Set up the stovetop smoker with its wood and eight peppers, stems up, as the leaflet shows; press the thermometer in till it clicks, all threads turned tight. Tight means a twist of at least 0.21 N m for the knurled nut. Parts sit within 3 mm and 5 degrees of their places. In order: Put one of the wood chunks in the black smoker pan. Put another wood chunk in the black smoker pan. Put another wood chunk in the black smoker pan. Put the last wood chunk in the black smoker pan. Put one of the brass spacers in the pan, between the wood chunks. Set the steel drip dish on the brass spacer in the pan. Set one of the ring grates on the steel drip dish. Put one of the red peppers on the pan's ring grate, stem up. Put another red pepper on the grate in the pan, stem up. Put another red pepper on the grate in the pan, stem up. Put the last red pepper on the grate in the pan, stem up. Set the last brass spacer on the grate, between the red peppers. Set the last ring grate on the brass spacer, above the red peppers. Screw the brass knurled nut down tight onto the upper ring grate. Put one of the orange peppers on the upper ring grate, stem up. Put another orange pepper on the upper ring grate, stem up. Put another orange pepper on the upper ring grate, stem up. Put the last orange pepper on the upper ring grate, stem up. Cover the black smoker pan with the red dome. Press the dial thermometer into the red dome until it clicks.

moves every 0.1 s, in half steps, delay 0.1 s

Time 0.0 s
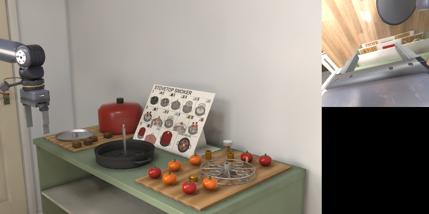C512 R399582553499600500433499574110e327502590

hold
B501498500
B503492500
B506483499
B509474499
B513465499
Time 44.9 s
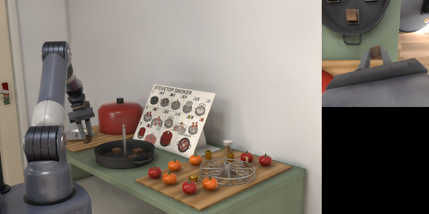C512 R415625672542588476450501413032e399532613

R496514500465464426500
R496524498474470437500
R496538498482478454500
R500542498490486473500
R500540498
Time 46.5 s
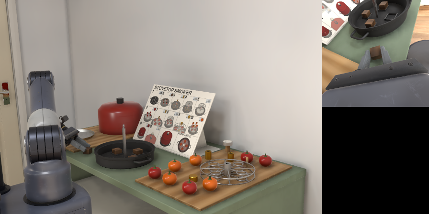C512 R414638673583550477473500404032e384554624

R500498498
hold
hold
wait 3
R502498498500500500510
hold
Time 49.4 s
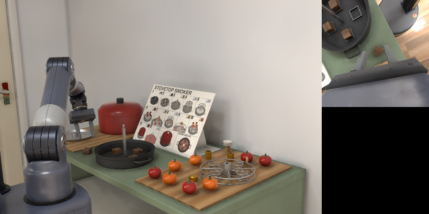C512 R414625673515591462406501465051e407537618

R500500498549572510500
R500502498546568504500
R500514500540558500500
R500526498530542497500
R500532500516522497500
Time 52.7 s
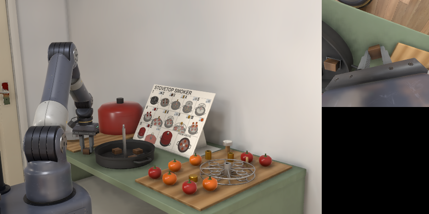C512 R414640672500600500404500527032e411526608

R507438491502504500500
R516422479500510500500
R540420457500524502500
R562436435500536502500
R580460417500548500500
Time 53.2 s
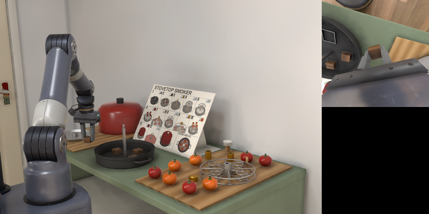C512 R422622664499600501410499543032e414515594

R587482409498552500500
R589498410498552500500
R580512417498546500500
R560528437498536498500
R538538459500522498500
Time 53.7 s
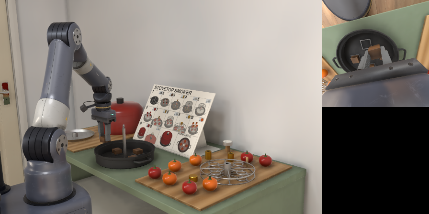C512 R443622643499600500436500577032e422509582

R518540480500512500500
R507532493500504500500
R500518498
hold
hold
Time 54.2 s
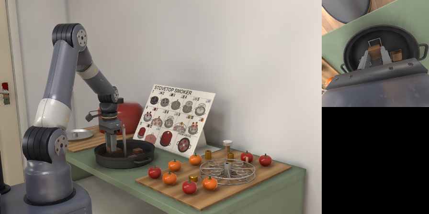C512 R445629640500600500440500580032e424511585

hold
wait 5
R498518498
R496536498
R498538498
R498532498
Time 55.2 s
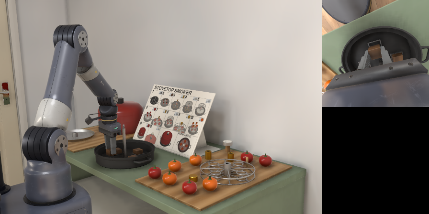C512 R444635640500600500440500580032e425513588

R500524498
R500518498
hold
R500500498500500500512
hold
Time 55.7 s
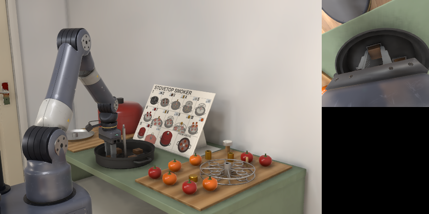C512 R444639640500600500440500580037e426515591

hold
hold
hold
hold
R500484498
R500466498
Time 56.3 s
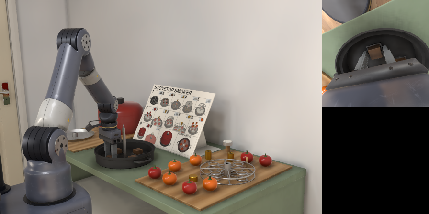C512 R444637640500600500440500580044e426514590

R500440498
R500422496
R507412493500504500500
R519414488498510502500
R547426470495524508500
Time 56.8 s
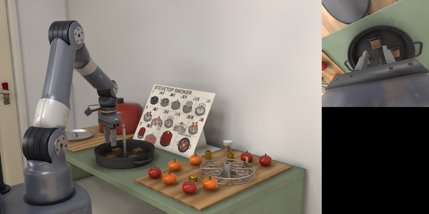C512 R447616639499600499444500583044e422507578

R577444451495540512504
R600464439495550514500
R611480432495556516500
R612494436495558516500
R616498440497560516500
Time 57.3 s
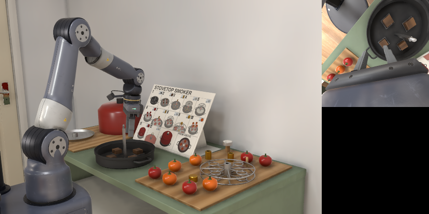C512 R475609623484599499491499600048e433507571

R619502455498562518500
R623502471500564518500
R629502490504566518500
R626500509507566517500
R622500529509564515500
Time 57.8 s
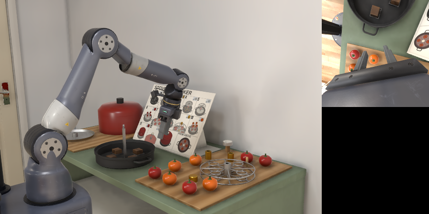C512 R506609619471595514545500589048e456518572

R616502545511562513500
R609504556511558511500
R603510560511554509500
R597524559513550507500
R586538552514546505500
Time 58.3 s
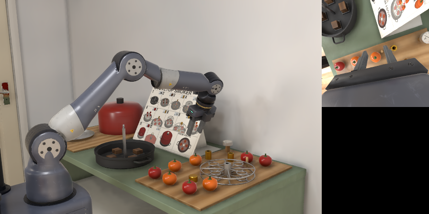C512 R536612633475589538584501554048e476539576

R561554540510534503500
R540566528506524501500
R519558516504512498500
R505540507
R500518502
